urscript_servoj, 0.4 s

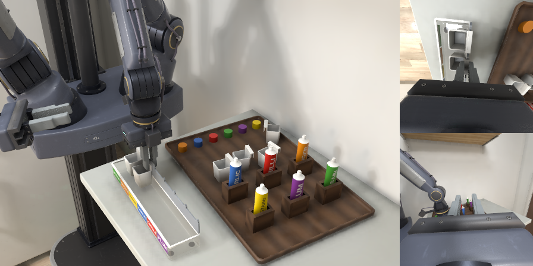R joints 1 28 -43 118 84 107 27, 418 -213 317, 42 90 15, 91 -42 0, 26. L joints -65 55 -39 111 26 37 9, 360 -13 76, 0 0 -100, 7 100 0, 9. Torso joints 580. Base. Camera 1215 -418 782, -70 45 -55, 55 83 -2
servoj([0.0255, 0.4954, -0.7588, 2.0532, 1.4590, 1.8741, 0.4778]) # right
rq_move(196) # right
servoj([-1.1351, 0.9589, -0.6854, 1.9426, 0.4599, 0.6451, 0.1590]) # left
rq_move(234) # left
set_torso([0.580])
set_base([0.000, 0.000, 0.0000])

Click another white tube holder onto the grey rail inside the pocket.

servoj([0.0240, 0.4918, -0.7604, 2.0556, 1.4571, 1.8728, 0.4782]) # right
servoj([-1.1456, 0.9548, -0.6935, 1.9408, 0.4505, 0.6576, 0.1689]) # left
rq_move(255) # left
